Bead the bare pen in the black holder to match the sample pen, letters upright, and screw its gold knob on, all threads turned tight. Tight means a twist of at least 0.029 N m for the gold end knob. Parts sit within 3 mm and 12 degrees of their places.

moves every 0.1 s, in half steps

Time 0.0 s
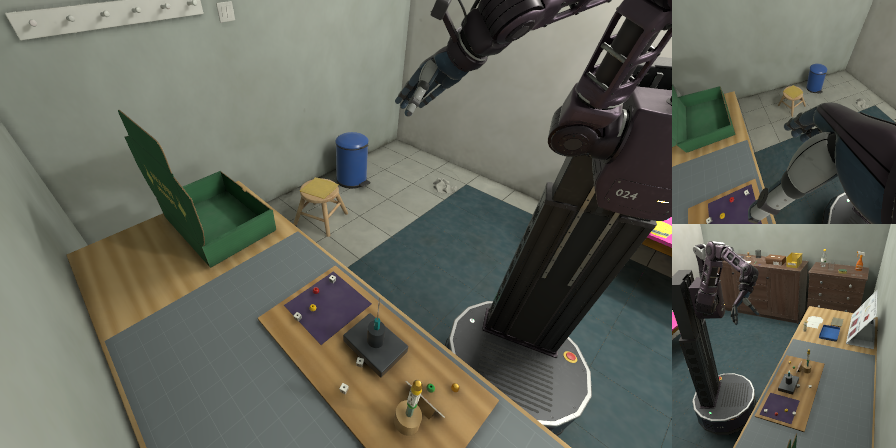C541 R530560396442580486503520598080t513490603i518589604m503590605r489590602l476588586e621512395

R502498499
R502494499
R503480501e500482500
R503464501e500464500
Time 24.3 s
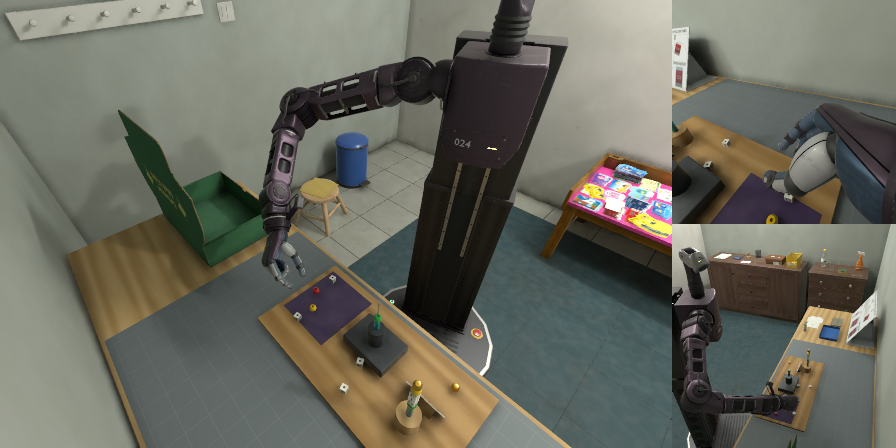C541 R473648371558569457441500419016t513519604i513560606m506536562r492534555l482533550e476589467

R467576514
R475592512
R483588507501500502500
R491574505
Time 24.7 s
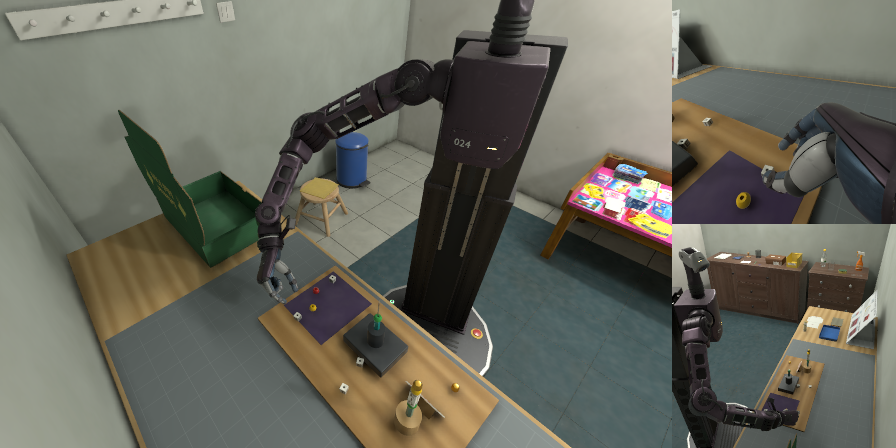C541 R468665373559569458442500418016t513519604i513560606m506536562r492534555l482533550e482604464

R495552503
R498526501
hold
hold
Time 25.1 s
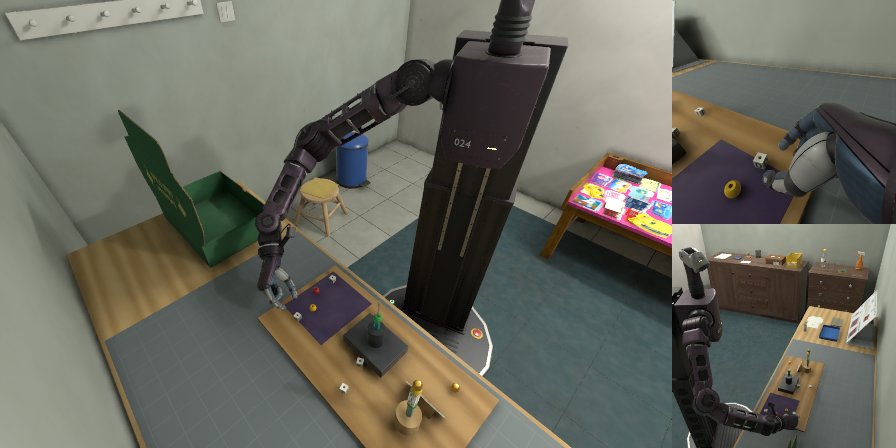C541 R467672374559569458442500418016t513519604i513560606m506536562r492534555l482533550e484610461

hold
hold
hold
R502496499
hold
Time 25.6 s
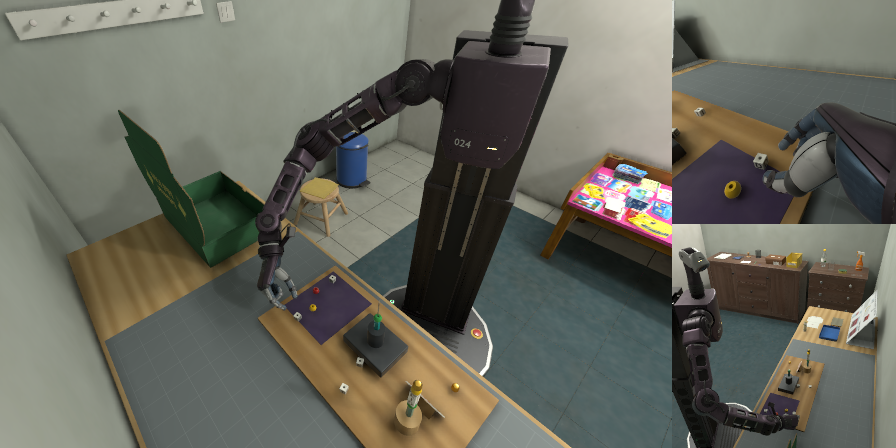C541 R467671374558570458442500418016t513519604i513560606m506536562r492534555l482533550e484610461

hold
hold
R512512484t500501500i500497499
R522524469t500504500i500494499m500500498r500500499l500500499
R526528469t500502500i500497500m500501500r499500500l500500501
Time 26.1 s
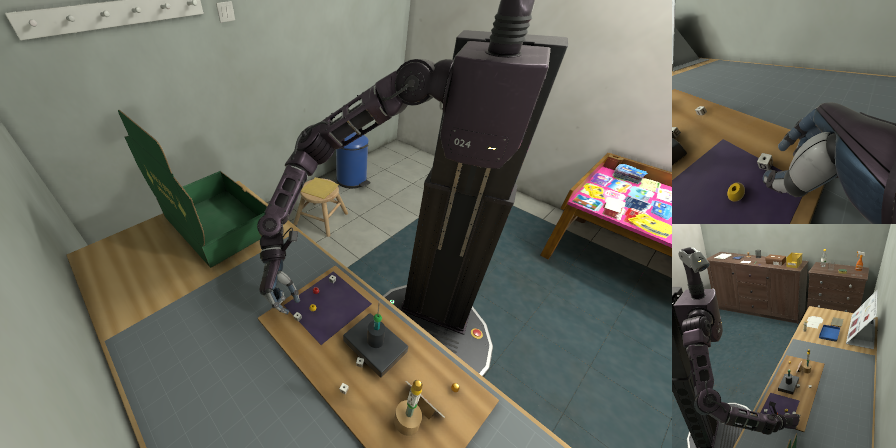C541 R469674371559569458442500418014t513520604i513558605m506536562r492534555l482533549e485612458

R524526477t500505499i500495499m500500498r500501499l500500499
R516516488t499500500i500501500m500500501r500500501l500500501
Rt500499500
Ri500503501
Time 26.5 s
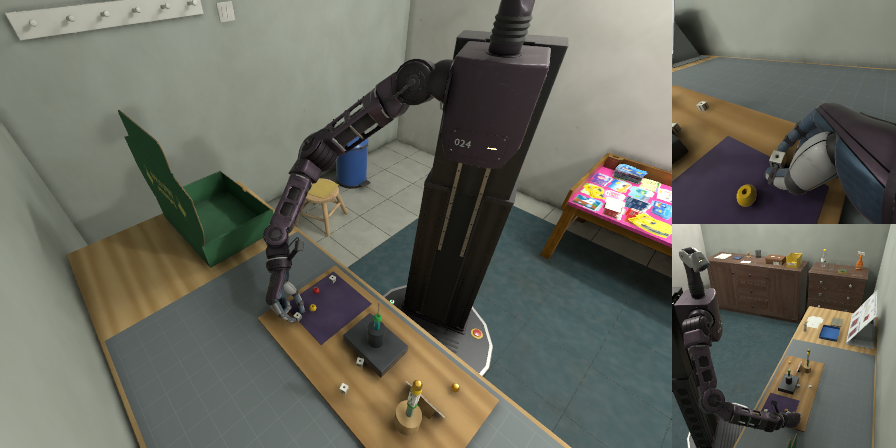C541 R472678368559570458442500418012t512522604i513556605m506536562r492534556l482533550e487615456

hold
hold
Rt500504500i500495500
Ri500494500
Ri500494500
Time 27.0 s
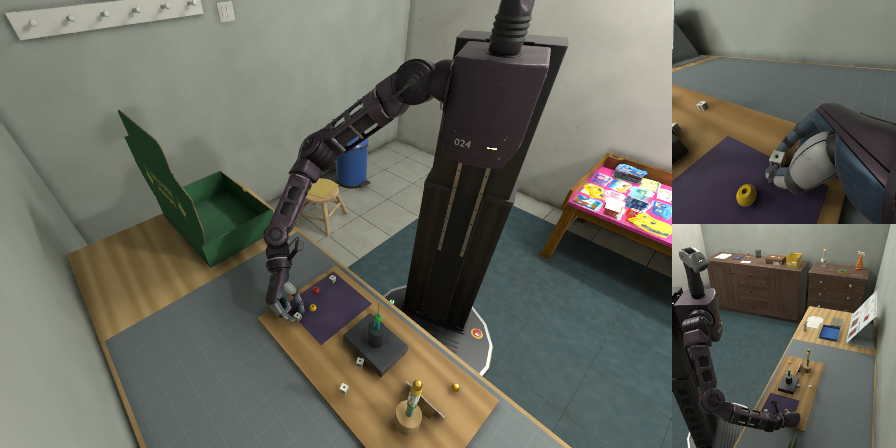C541 R472677368558570458442500418008t513524604i513553606m506536562r492534556l482533550e487615456

Rt500504500i501494500
Ri501494500
Rt500503500i501494500
Rt500501500i500496499
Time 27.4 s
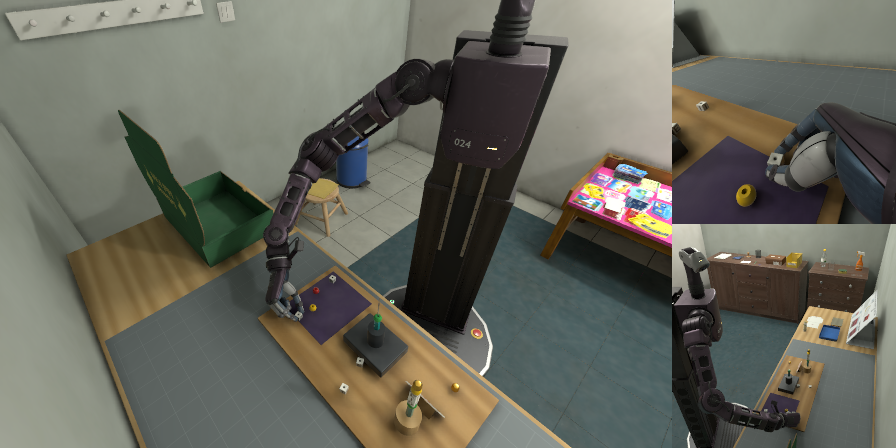C541 R472677368558570458442500418005t513525605i514549606m506536562r492534556l482533550e487615456

Rt501506498i501493497m500500498r500500498l500500498
R502484499t501508498i501493497m500500497e489482504
R502454499t501510497i502491497r500500497
R506424499i501492498m500500497l501500498
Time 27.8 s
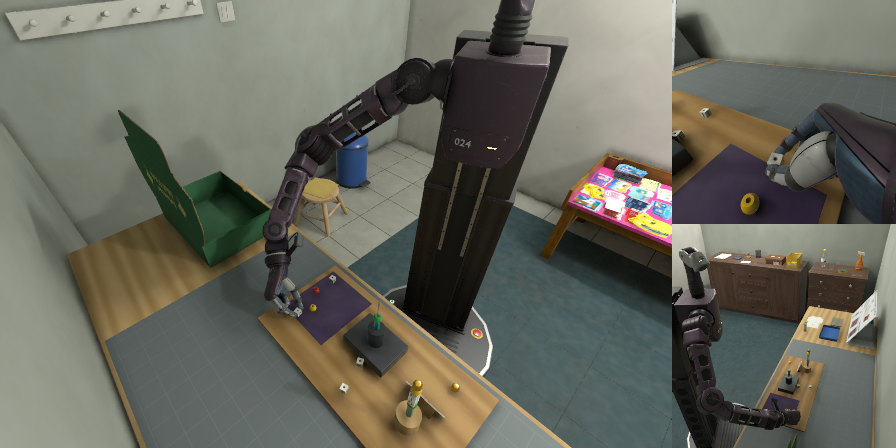C541 R472671368558570458442500419003t513526604i514548606m506536560r492533553l482533548e484611457

R514404497m500500497r500500498
R518396495500502500500t500508498i501491497r500500498l501500498
R519394494
R523394492500502500500m500500498r500500498l500500498
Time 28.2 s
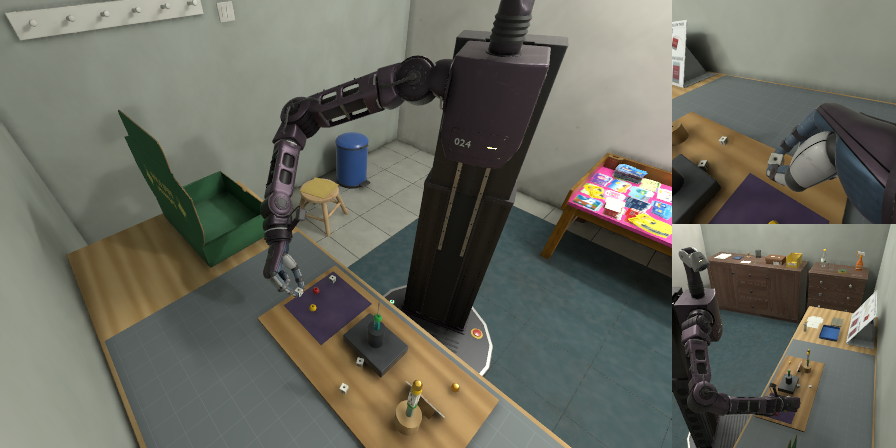C541 R475653367557570458441499419003t513526604i513548606m506536557r492533551l483533546e476593463

R527396492499504498500
R533414489501506497500
R541442486501506497500t501509498m500501498r499501499l500501499
R545462486
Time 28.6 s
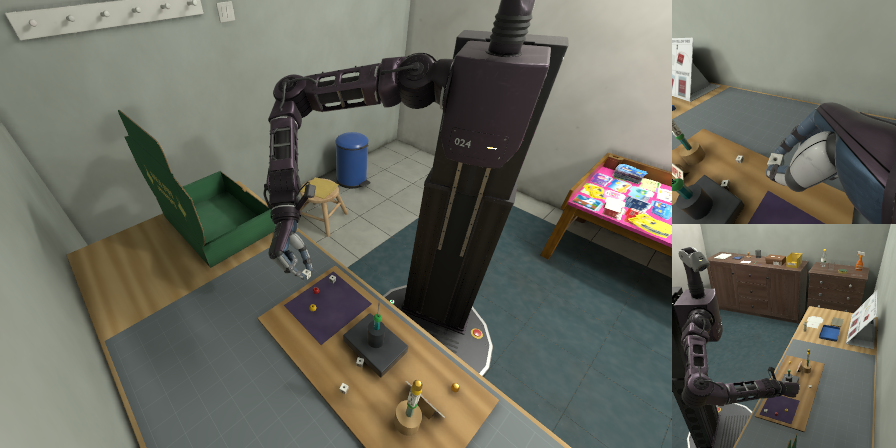C541 R482634365556570455438500421004t512526604i514548606m506537555r492534550l482534545e473580464

R545470486499506498500
R556476482500508500500
R580486476500512500500r500501499
R595492470500514500500
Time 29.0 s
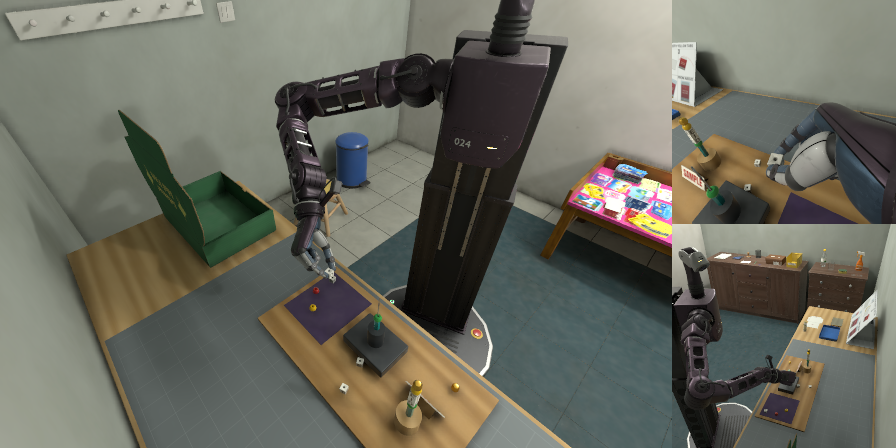C541 R493631361554570453434500425004t512526605i514548606m506538554r491534549l482534544e474584464

R598496466500516500500
R593498469500516500500
R576498476498512501500e517558456
R553498484498508501500e513538465
